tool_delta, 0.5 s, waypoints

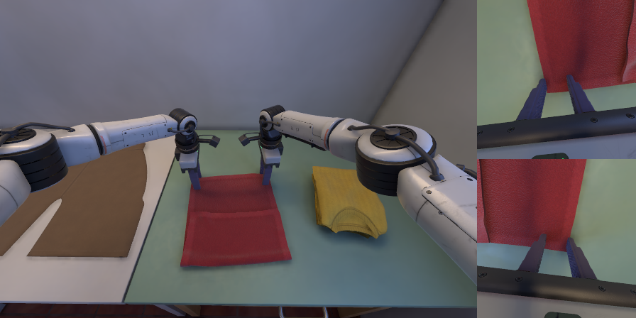R 98 545 450, 0 100 0, -8 0 100, 43. L -153 545 430, 0 100 0, 8 0 -100, 43. Base. Head 3 45. Camera 1361, 0 71 71, 100 0 0

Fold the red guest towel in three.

R500497503501500500487 L500503503500500500489 B500500500 E500500
